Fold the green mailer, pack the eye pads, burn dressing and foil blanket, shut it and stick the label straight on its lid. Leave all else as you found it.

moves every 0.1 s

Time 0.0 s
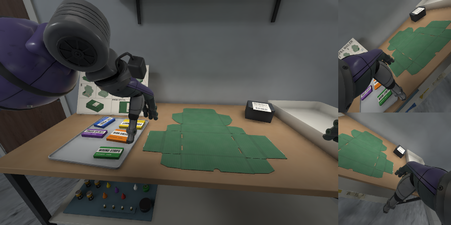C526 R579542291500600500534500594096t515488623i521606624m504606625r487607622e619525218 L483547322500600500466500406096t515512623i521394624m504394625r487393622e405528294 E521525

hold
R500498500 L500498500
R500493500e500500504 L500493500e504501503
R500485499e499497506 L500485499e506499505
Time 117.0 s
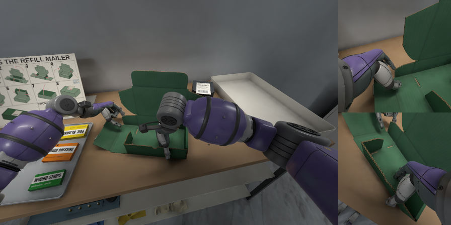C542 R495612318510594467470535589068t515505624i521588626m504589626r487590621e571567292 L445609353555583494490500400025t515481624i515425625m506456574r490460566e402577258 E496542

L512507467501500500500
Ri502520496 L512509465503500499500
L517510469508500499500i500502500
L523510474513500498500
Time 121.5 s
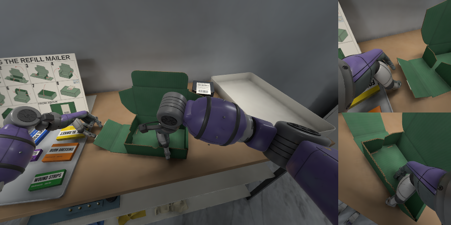C542 R496612318510594467470535589069t515505624i521589625m504589625r487590621e571567292 L421614340555583495491500400025t515481624i515425625m506457574r490460566e402584247 E496542

L513518499499500492500
Rm500501500 L524506499499500488500
L528503498499500487500
L528503498499500488500
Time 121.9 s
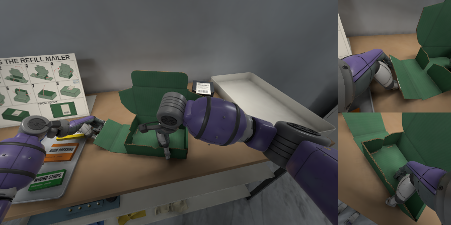C542 R495612318510594467470535589069t515505624i521588625m504589625r487590621e571567292 L431616339568573494491500400025t515481624i515425625m506457574r490460566e406589246 E496542

L528502499499500490500
L528499499499500493500
L525491499
L523484499
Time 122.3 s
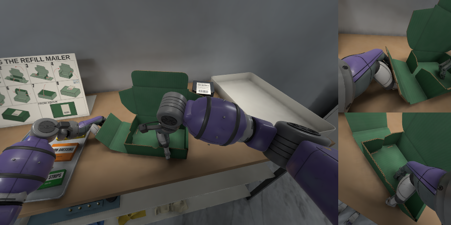C542 R496612318510594467470535589069t515505624i521588625m504589625r487590621e571567292 L442613338574567494491500400025t513481624i514425625m506457574r490460566e410592244 E496542

L523480499500500502500t502500501i501500500
L522480499500500506500
L521482499501500513500t503500501
Ri503519497 L521485500501501518500
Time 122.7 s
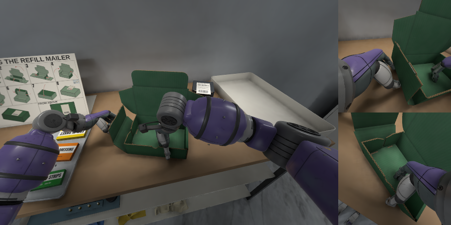C542 R496612318510594467470535589069t515505624i521588625m504589625r487590621e571567292 L450606337564576495491500400025t514481625i515425625m506457574r490460566e409591245 E496542

L520488500502500520500
L517493499505497515500
L511497498509493507500t502500499
L506500497513490501500
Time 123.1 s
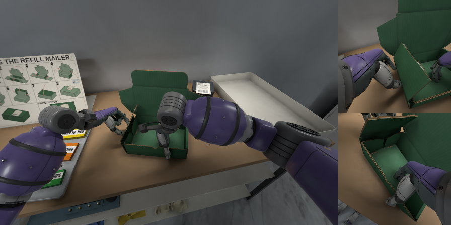C542 R496612318510594467470535589069t515505624i521588625m504589625r487590621e571567292 L455603337550586506497508400025t514481625i515425625m506457574r490460566e408591245 E496542

L505501497515489499500
L505501497516493498500
L503499497517499498500t503500500
L501498497518503499500
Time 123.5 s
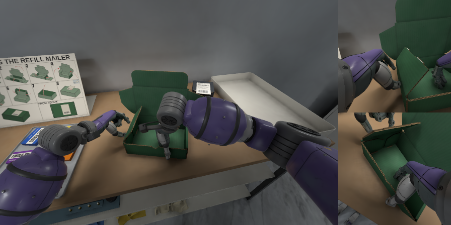C542 R496612318510594467470535589069t515505624i521588625m504589625r487590621e571567292 L457602335550581529504531405025t513481624i515425625m506457574r490460566e411597234 E496542

L501498497518504499500
L501497497518505499500t505500501
Ri502520496 L501497498518507499500
L502497498517510499500
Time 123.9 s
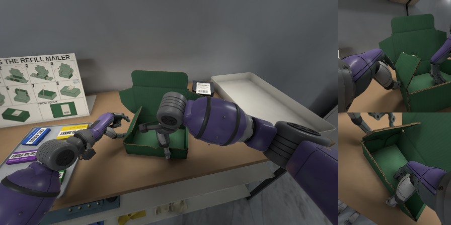C542 R496612318510594467470535589069t515505624i521589625m504589625r487590621e571567292 L458600334554572544496555416026t513482624i515425625m506457574r490460566e407596225 E496542

L503498498515512499500t507499500
L502499499512512500500e467468507
L500501501509510501500t509498500
Ri502520497 L500501502506509501500t509498500e498497505
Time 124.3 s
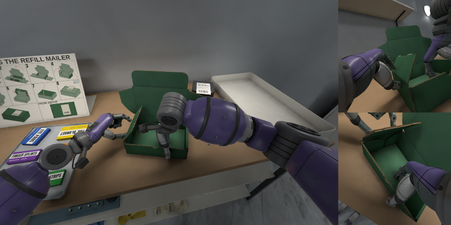C542 R496612318511594466470535589069t515505624i521589625m504589625r487590621e571567292 L458599334560566546482567428027t514482624i515425625m506457574r490460566e396585227 E496542

L501500501506510501500
Rm501500500 L502500501507513501500t508497500
L503500500508516502500
L503500500507517503500t507496500
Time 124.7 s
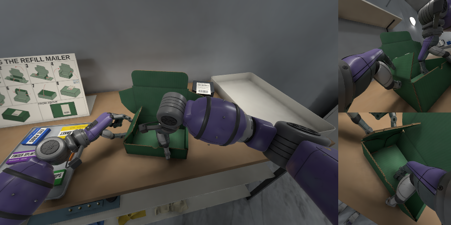C542 R496612318511594467470535589069t515505624i521589625m505589625r487590621e571567292 L459599333566563540467573440026t515482624i515425625m506457574r490460566e402591229 E496542

L504499501506518504500
Rm499500500 L504500501505518506500
L505500501504517508500
L506501501502516510500t505496500
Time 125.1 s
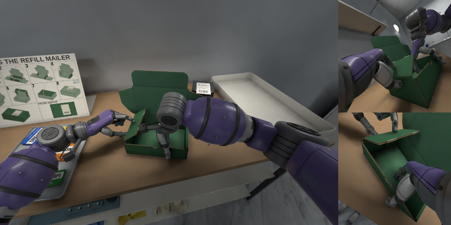C542 R496612318510594467470535589069t515505624i521589625m504589625r487590621e571567292 L461598333568568529447572456026t517482625i515425625m506457574r490460566e405591238 E496542

L506502502500514512500e493483525
Ri502519497 L506504502498512515500t504495500i500501500e492481523
L507506503497509517500
Ri502519498 L507508504496506518500t503496499
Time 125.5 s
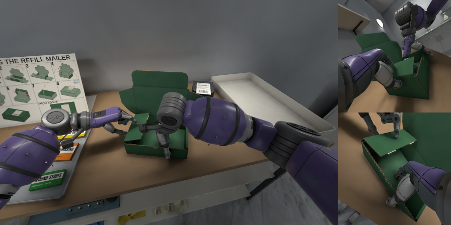C542 R496612318511594467470535589069t515505624i521589625m504589625r487590621e571567292 L462600333555582517426557464025t518481625i515425625m506457574r490460566e402584247 E496542

L507510504496503518500t502496499
Ri502518498 L507511505495501518500t501497499
Ri503518497 L507511506494500518500t500497500
L506510507493499518500t500497500
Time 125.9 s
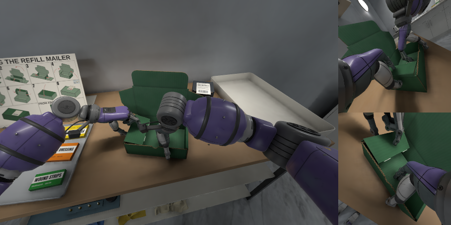C542 R496612318510594467470535589069t515505624i521588626m504589625r487590621e571567292 L464603334532594510414534462025t518481624i515426625m506457574r490460566e401578254 E496542

L505509506493502516500t499497500
Ri503519496 L503507504495508514500t499496500i499500500
L503506502497513512500
L502504501499516509500t499496500
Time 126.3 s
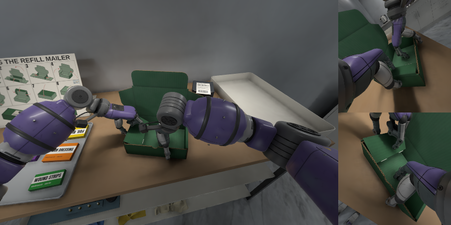C542 R496612318510594467470535589069t515505624i521588626m504589625r487590621e571567292 L464605334516599503406516469025t517481624i514425625m506457574r490460566e404573263 E496542

L502504499500518507500t499496500
L501504498500518506500t498496500
L501503498500518506500i501502500
L501503498501518506500
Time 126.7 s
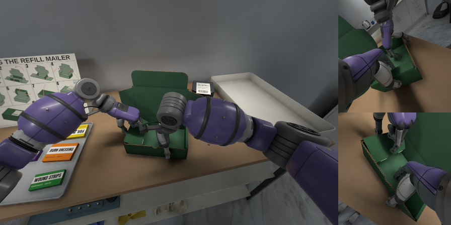C542 R496612318510594467470535589069t515505624i521588625m504589625r487590621e571567292 L465606333506600500400506498024t515480625i514424625m506457574r490460566e408570269 E496542

L501503499501516505500
Ri502519496 Lt499498499
hold
Ri501519497 Lt499498499i501502500
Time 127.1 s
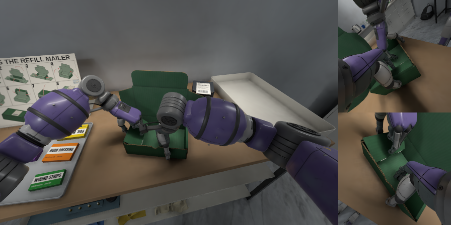C542 R496612318510594466470535589069t515505624i521589624m504589625r487590621e571567292 L465606332503600500400503509024t515480624i515425625m506457574r490460566e411569272 E496542

hold
Lt500491499i501509499m500500499r500500499
Rm501500501 L498502501t501481496i502519496m500500497r500500497
Lt503470491i504528491
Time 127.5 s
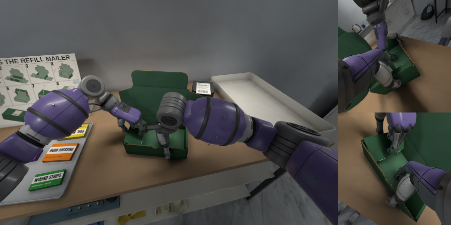C542 R496612318510594466470535589069t515505624i521589625m504588625r487590621e571567292 L464606332503600500400503508016t515476624i516434624m506457572r490460564e411569272 E496542

L498501501t503471491i503524492m500500497r500500497
L499501502500501500500t504470489i502516494m500500497r500500497
Rm500501500 L500500501t504470489i501509497m500500497
Ri502519498 L500500501i501511497m500500497r500500497
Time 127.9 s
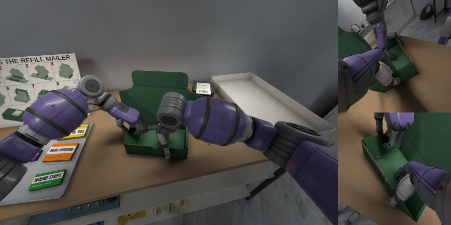C542 R496612318511594467470535589068t515505624i521588625m504588625r487590621e571567292 L463606332502600500400502509005t515470623i517443622m506456569r490460561e410569272 E496542

Rm500501500 L500500501500500500500i501512496m500500497r500499497
L499501502i501514495m500500497
Ri503519497 L499501502t505474490m500500497r500499497
L499501502m500500497r500499498
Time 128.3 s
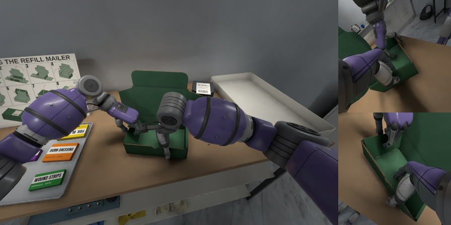C542 R495612318510594467470535589069t515505624i521588626m504589625r487590621e571567292 L462606332502600500400502509004t515468623i516441623m507456565r490458557e410569272 E496542

Ri503519496 L498501502500500501500
L497501502
L497502502t505476490i503516494m500499499r500499499
L497502502
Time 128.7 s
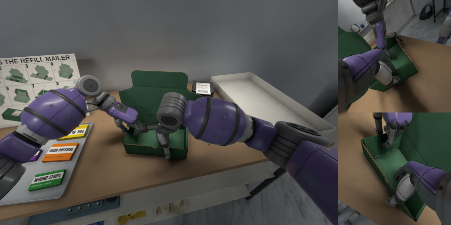C542 R495612318510594467470535589069t515505624i521589625m504589625r487590621e571567292 L461606332502600500400502509003t515466623i516440623m507456563r490457556e410569272 E496542

L497503502
Ri502519497
L498504502t505479491i503518493
L498505501
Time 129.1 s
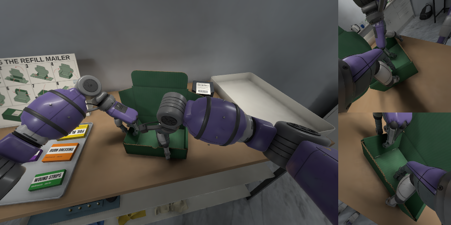C542 R495612318510594467470535589069t515505624i521589625m504589625r487590621e570567292 L461606332502600500400502509003t515465623i517440624m507455563r490457556e410569272 E496542

L498505501
Ri501519497
L498505501499500501500
hold
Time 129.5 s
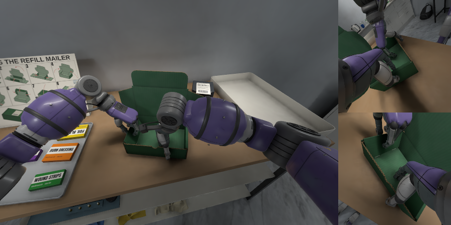C542 R495612318510594467470535589069t515505624i521589625m504589625r487590621e571567292 L461607333502600500400502509003t516465622i518440624m507455563r490457556e410569272 E496542

hold
R501503497t500502500i501514498m500499500r500498500
R501490496t500503500i500503500 Lt505482493i501515494
R500470498t500509500i500495500m500498500 Lt505485494i500513495
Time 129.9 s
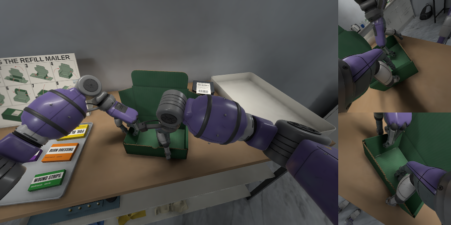C542 R496609316512593464470538588070t515507624i521596625m504588625r487588621e571566292 L461606332502600500400502509002t516465622i518440623m507455563r490457556e410568271 E496542

R497452499499500499500t500514500i499484501m500496500 Lt504487495i499511496
R491454496505499502500t500517499i500485500m500495499e494478511 Lt504488496i500510497
R483466493511498504500t500494500i500499500m500499500 Li501508498
R477484491515498505500m500502500 Lt505489496
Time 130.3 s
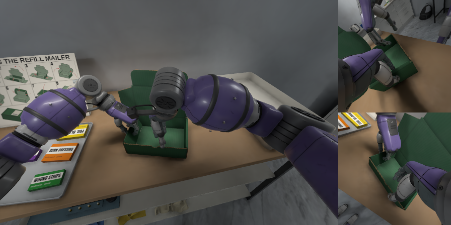C542 R491592314509596474468527591053t515516624i521583626m504585625r487588621e568559296 L461606332502600500400502509003t516465622i516440623m507455563r490457556e410568271 E496542

R474494491517498506500 Li501507498
R473501490519498507500 Lt505490497
R474502491519498507500
R475503491518498507500
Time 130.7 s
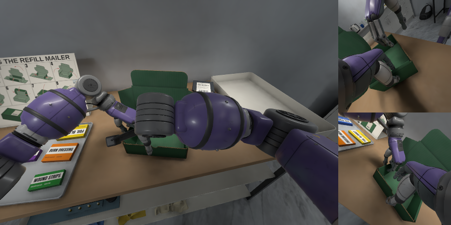C542 R480592311500600501464499593064t515507624i521586626m504587625r487588621e563561296 L461606332502600500400502509003t516465623i516439623m507455563r490457556e410568271 E496542

R473503491518498507500
R469506491517498507500
R466509493514498506500e474509499
R466512498508499503500e472506499
